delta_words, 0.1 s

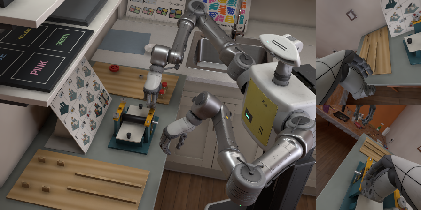R 43 1093 1463, 0 100 0, -33 0 -94, 18, tips 16 33 134, 25 68 135, 7 67 135, -11 47 60. L 119 1052 1136, 0 100 1, 96 0 29, 30, tips 15 -28 134, 25 -74 135, 7 -73 135, -11 -74 131. Base. Camera 1235, 4 60 80, 100 -6 0

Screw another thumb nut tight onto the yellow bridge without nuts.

R right 2 near 1 tipaway 0 close 15t500514496i499493498m500495498r500500500 L right 1 near 1 close 1t500500500i499499500m500501500r500500500 B500500500
